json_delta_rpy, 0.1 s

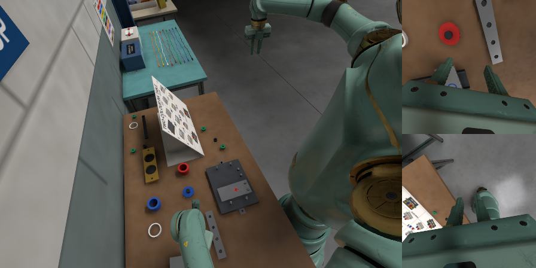R 442 -523 321, 0 0 -100, -87 -50 0, 23. L 359 347 86, 0 0 -100, -99 -13 0, 66. Base. Camera 227 429 806, 35 -55 -76, -89 -44 -10

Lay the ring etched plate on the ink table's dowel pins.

{"left": {"position": {"x": 3.1, "y": 18.5, "z": 0.2}, "rotation": {"roll": -0.1, "pitch": 0.1, "yaw": 4.0}}}
